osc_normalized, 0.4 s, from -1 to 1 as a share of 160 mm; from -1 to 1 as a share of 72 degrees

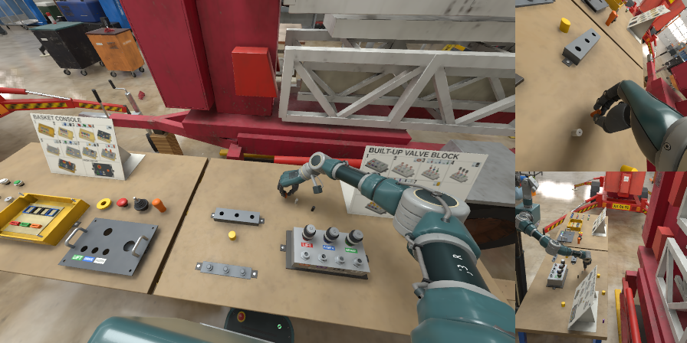R 581 -31 43, 1 0 -100, -7 100 0, 3, tips 15 36 124, 24 56 125, 6 53 125, -10 40 65, -21 39 59. Base. Camera 132 12 696, 64 13 -76, 19 -98 0

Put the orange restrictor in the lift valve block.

[-0.451, 0.070, 0.264, 0.000, -0.001, 0.019, 1.00, -0.004, -0.003, 0.001, 0.000, -0.008, -0.003, 0.000, 0.002, 0.006, 0.000, -0.001, -0.017, 0.006, 0.007, -0.020, 0.000, 0.000, 0.000]
